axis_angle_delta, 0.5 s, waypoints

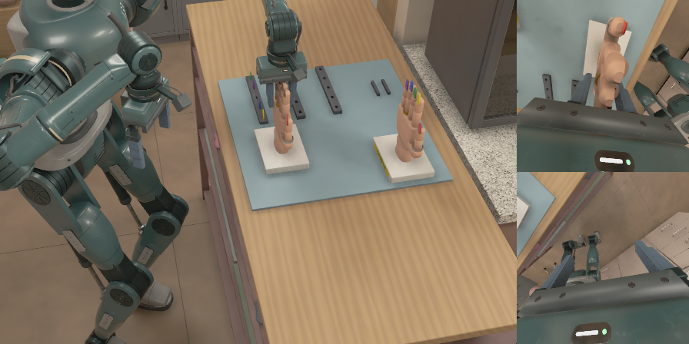R 352 -298 1219, 0 0 -100, 0 -100 0, 110. L 491 101 1045, 1 0 -100, -87 -50 -1, 40. Base. Camera 892 -1263 2215, -23 67 -70, 95 32 0

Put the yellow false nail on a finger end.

right position: 0.0 0.0 0.0
left position: -0.6 0.7 6.2
base: 0.0 0.0 0.0
